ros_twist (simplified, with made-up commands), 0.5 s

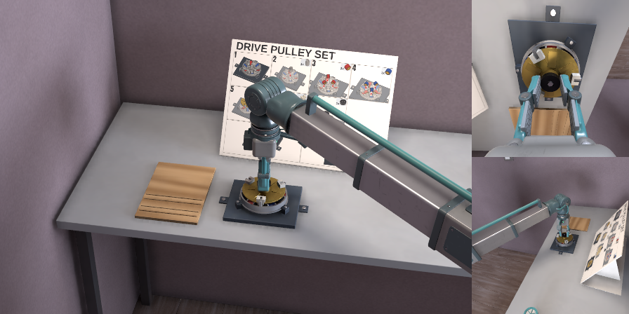R 696 -476 78, 0 0 -100, -11 99 0, 31. Base. Camera 457 972 1185, 17 -80 -58, -98 -20 0

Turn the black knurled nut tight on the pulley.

twist: {linear: {x: 0.000, y: 0.000, z: 0.000}, angular: {x: 0.00, y: 0.00, z: -0.01}}
gripper: {position: 0.046}
cmd_vel: {linear: {x: 0.000, y: 0.000}, angular: {z: 0.000}}
